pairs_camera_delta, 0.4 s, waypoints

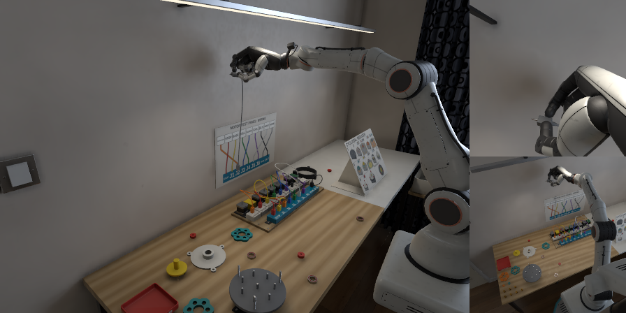R -1 -329 1144, -79 61 4, -55 -74 39, 2, tips 25 50 155, 26 81 157, 9 64 89, -15 61 79, -31 59 72. Base. Camera 717, 1 -94 -35

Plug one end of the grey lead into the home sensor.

position x=+52 y=-4 z=+8 rotation rx=+0.4 ry=-0.5 rz=-1.2 grip=-2 thumb thumb_x=+1 thumb_y=+8 thumb_z=-3 index index_x=+2 index_y=-7 index_z=-4 middle middle_x=+0 middle_y=+0 middle_z=+0 ring ring_x=+0 ring_y=+0 ring_z=+0 little little_x=+1 little_y=+0 little_z=+0 | base forward=+0 left=+0 turn_left=+0.0
